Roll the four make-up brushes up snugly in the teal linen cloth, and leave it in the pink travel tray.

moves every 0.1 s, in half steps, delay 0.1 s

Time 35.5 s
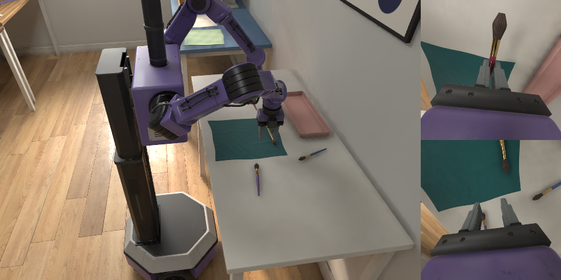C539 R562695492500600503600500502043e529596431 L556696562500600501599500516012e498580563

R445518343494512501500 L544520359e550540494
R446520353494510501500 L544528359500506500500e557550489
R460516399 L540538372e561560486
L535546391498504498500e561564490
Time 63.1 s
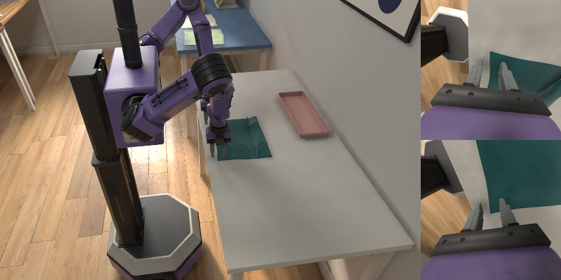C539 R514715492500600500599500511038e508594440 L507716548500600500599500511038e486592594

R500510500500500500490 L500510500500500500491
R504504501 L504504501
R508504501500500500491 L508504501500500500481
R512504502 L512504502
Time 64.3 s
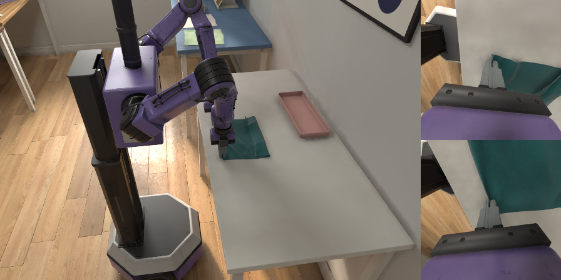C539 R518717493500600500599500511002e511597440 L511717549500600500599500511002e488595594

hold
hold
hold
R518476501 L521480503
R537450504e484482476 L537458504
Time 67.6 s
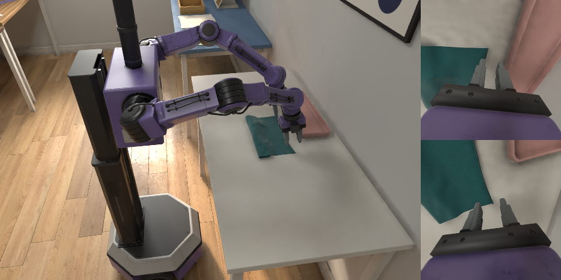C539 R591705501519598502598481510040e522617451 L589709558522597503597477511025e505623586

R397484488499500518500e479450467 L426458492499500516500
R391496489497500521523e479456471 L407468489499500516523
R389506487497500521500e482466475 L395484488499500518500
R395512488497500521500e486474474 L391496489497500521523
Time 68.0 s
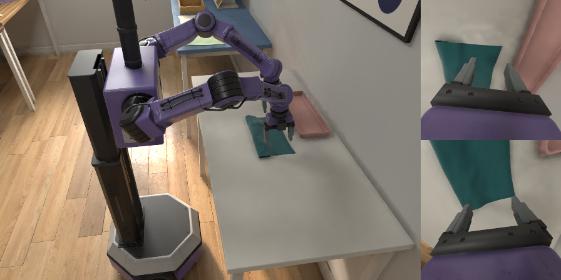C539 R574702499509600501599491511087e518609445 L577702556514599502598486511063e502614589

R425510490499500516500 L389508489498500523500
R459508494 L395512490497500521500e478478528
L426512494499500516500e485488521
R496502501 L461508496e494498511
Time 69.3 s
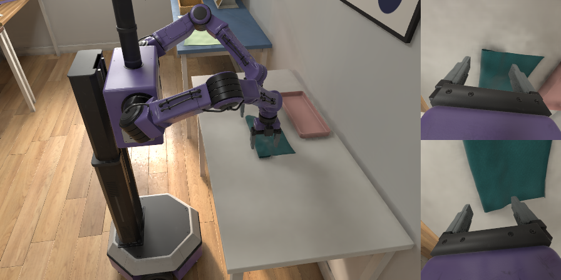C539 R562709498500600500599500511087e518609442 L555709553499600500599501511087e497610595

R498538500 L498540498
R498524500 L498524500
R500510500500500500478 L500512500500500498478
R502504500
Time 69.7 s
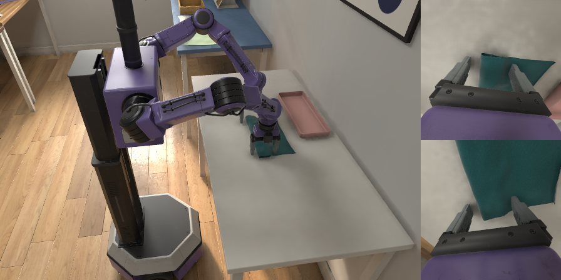C539 R562717497500600500599500511087e520613443 L554717553499600500599501511087e500613593

R502502500500500500474 L502502502500500500461
R504502501
R504502501500500500490 L504502501500500500490
R504502501500500500490 L504502501500500500490
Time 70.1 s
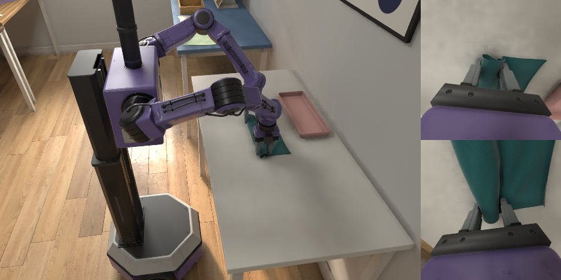C539 R562717497500600500599500511043e520613443 L555717553500600500599500511043e500613593

R504502501500500500490 L504502501500500500490
R504502501500500500490 L504502499500500502490
R504502499500500500490 L504502499500500502490
R502502500500500500490 L502502500500500500490
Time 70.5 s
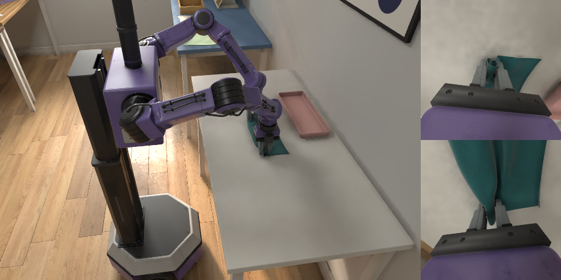C539 R563717498500600500599500511023e520613444 L555717553500600500599500511023e500613593

R502502500500500500492 L502504500500500500494
R502502500500500500494 L500502500500500500494
hold
hold
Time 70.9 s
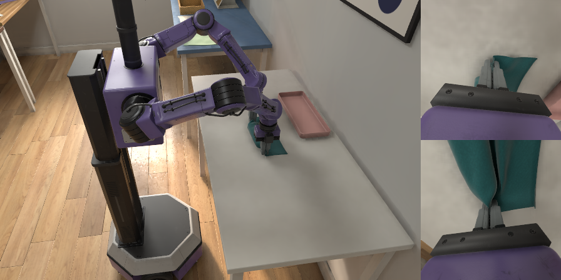C539 R563717498501600500599499511007e520613444 L556717553500600500599500511007e500614593

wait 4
R500482498 L498482502
R497462496 L496462503e488482512
R493440495500500502500 L494442503
R487430496499500504500e480458489 L488432502500500502500
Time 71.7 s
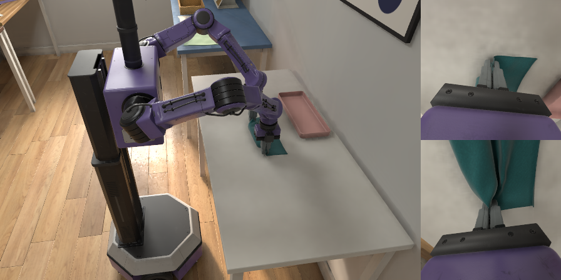C539 R563715498500600500599500511007e520612443 L556715553500600500599500511007e499612594

R483422495499500506500 L482422501499500506500
R479416495498500511500 L478416500500500510500
R475412496498500512500 L476412500498500512500
R475414496498500512500 L475414498498500514500
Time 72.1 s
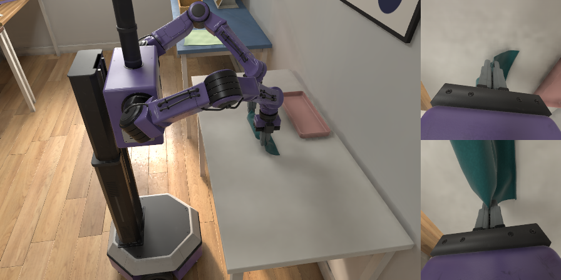C539 R560702497497600500599503511007e516605440 L553702553498600500599502511007e495606596

R481438497500500510500 L482436499500500512500
R491468497499500508500 L492468499500500510500
R508512501499500506500 L506510501
R523542502 L521542503e523534494
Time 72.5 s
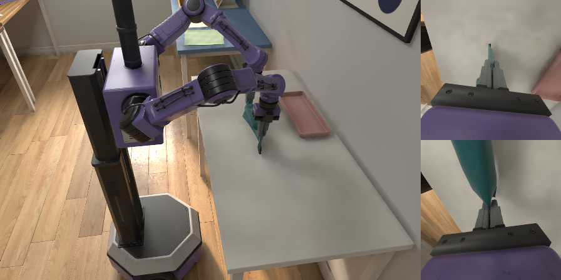C539 R557690496491600499599509511007e513600438 L550690553491600499599509511007e492601597

R533560503500500500500 L533560505500500500500e529544491
R541560504499500496500 L541562506501500496500e531546489
R547556505501500492500 L548556507501500492500
R551550504500500490500 L550550506502500489500
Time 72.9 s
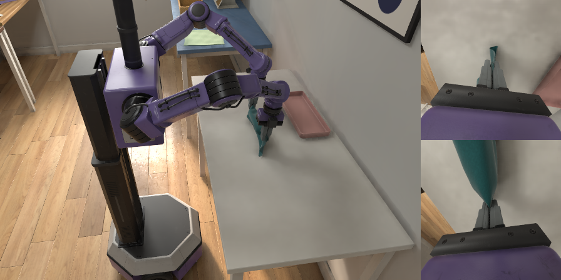C539 R562698497490600499599510511007e517606441 L554698554490599499599510511007e496607595

R556546505502500488500 L554546508502500488500
R559542505502500486500 L558544507502500486500
R562540506502500486500e514534526 L562538506502500486500
R560536507502500486500 L562534506502500486500
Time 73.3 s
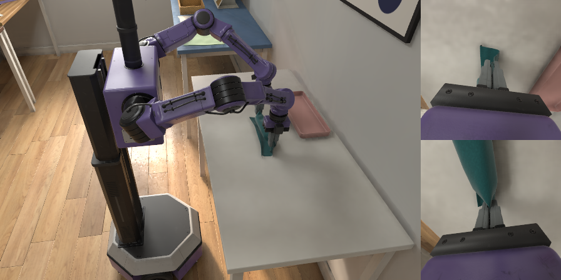C539 R571707498496600500599504511007e520613445 L563707555496600500599504511007e500614592

R558532507502500488500 L560530507502500488500
R556528505501500484500 L554528508501500484500
R537518502503500467500 L535520505503500467500
R514510500504500449500 L514510502506500448500e479446505
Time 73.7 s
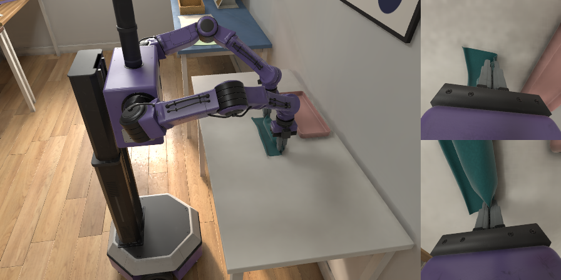C539 R581713499503600501599497511007e522619450 L573712556503600501599497511007e504620588

R494500499506500436500 L496500499508500436500e470414489
R484494499508500434500 L485494496508500434500
R484494499509498442500 L483494497505502442500
R486498498507498454500e469448545 L486498500503502453500e476428390
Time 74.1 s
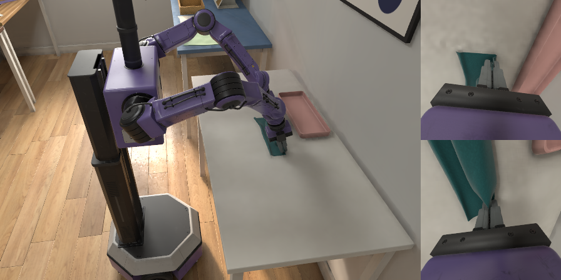C539 R583714499536593502593464510007e519610449 L575714556535593505593464511007e500609586

R489500498506500465500e481472531 L486500502503502465500e486464437
R490500500505500467500e492490513 L486500502503500469500
R490496500504500461500 L488498502504500463500
R488494502504500451500 L490494500504500449500
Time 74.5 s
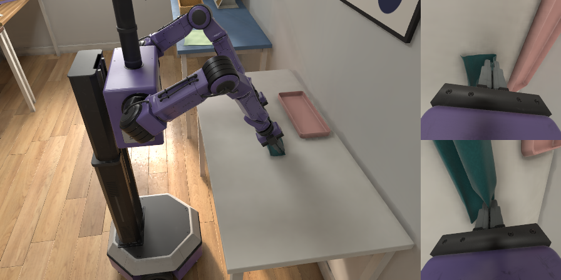C539 R580714498557582506581442509007e515603456 L573714556557582507582443509007e497601574

R488492502508500448513 L491490495504502447513
R492494503506500463500 L495490493502502461500
R496496503505500481500 L499494494501500480500
hold
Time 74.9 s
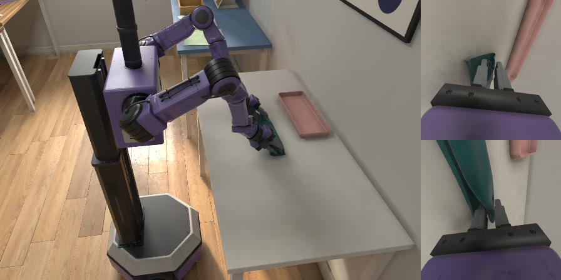C539 R578713498577564508563423507020e516605456 L571713556576564509564423507020e499607585

R496494499500500502500 L496494499500500500500
R482482499500500510500 L482482499499500508500
R471470497499500516500 L469470497499500516500
R465466495497500521500 L465466495497500521500
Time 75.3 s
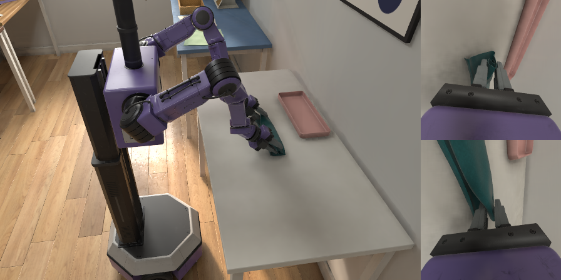C539 R578712498577563509563423507020e516605456 L570712555577563509563422507020e499606586

R469470497496500527512 L471470497496500527512
R483478497495500535500 L482480501498500537500
R498486500494500541524 L494488503497500545516
R507490503496500541500e489484498 L506490501496500541500e477458404
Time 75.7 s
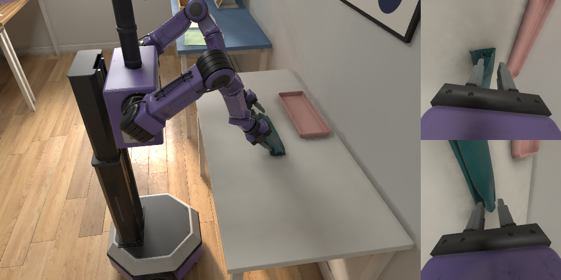C539 R572707498567574507574433508032e511597453 L565707555567574508574433508032e493597583

R509492505498500537500e505504479 L514488496493500533500e490482451
R509496503497500535512 L515490494495500529512
R511498502496500539500 L514496498496500537500
R513496504495500545512 L511498502495500545512
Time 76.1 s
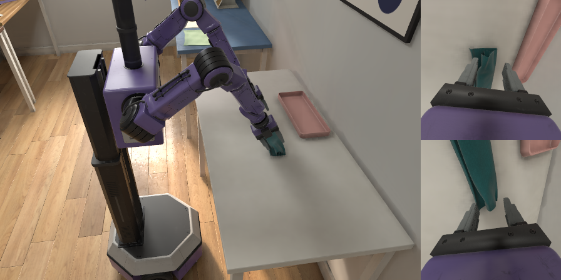C539 R574705498549587505587451509056e510596451 L566705555549587506586450510056e491592573

R513496504496500549500 L511498504494500552500
R512494502496498553512 L511494502492500554513
R510494498496498553500 L510492500492500554500
R510492500496498549500 L510490500494500550500
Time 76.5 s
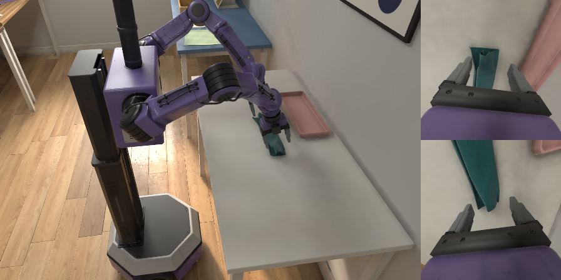C539 R576704498523597502597477510080e516605445 L568705555523597504597476511081e496604589

R507494503497498535500 L506494499495502535500
hold
hold
hold
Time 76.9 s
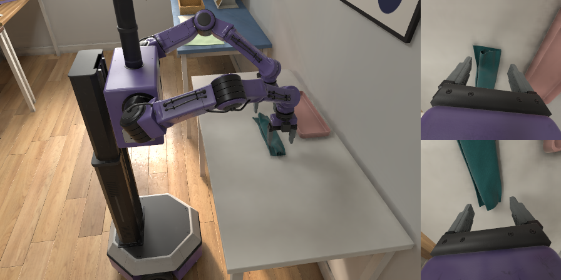C539 R578704499500600500599500511080e520613448 L570704555500600500599500511081e501613588

hold
R500500500
R502512500500500500494 L500514502500500500495
R504534497 L500534500
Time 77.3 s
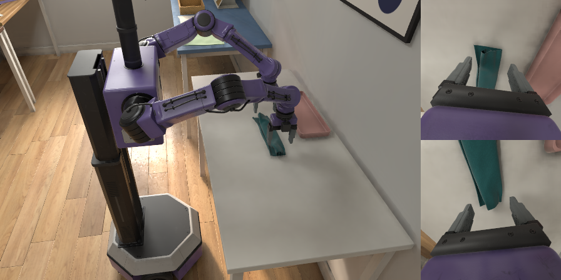C539 R577703498500600500599500511080e520613448 L570703555500600500599500511081e501613588

R505552495500500500494 L498552498500500500493
R507560495 L500558498
R508554497 L500554498
R502546500 L500546500
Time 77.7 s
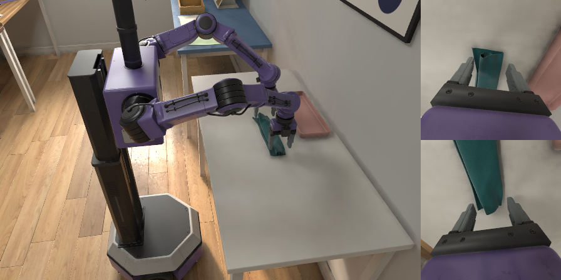C539 R578710498500600500599500511070e522617449 L570710555500600500599500511072e503616587

R500532500 L498532500
L498518500
R500508498500500500483 L498514502500500500482
R504504499 L504508501
